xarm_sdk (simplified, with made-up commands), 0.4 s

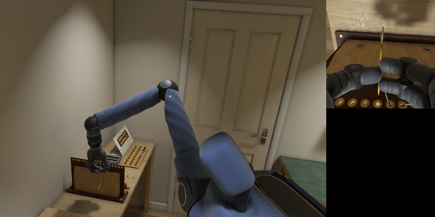R 446 -800 212, -9 -19 -98, 91 -42 0, 0, tips 0 -10 159, 15 8 160, -15 8 160. Base. Camera 442 475 1073, -26 -91 -33, -97 25 7
arm.set_servo_cartesian([446.3, -800.4, 211.8, -180.0, 12.0, 65.1])
arm.set_gripper_position(0)
arm.move_thumb(0.0, -9.8, 158.5)
arm.move_index(15.2, 7.7, 160.3)
arm.move_middle(-15.2, 7.8, 160.0)
base.move(0.0, 0.0, 0.0)

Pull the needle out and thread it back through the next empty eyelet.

arm.set_servo_cartesian([443.3, -805.4, 213.0, -180.0, 12.1, 65.3])
arm.set_gripper_position(2)
arm.move_thumb(0.0, -5.9, 155.4)
arm.move_index(15.2, 6.7, 160.2)
arm.move_middle(-15.2, 4.8, 157.9)
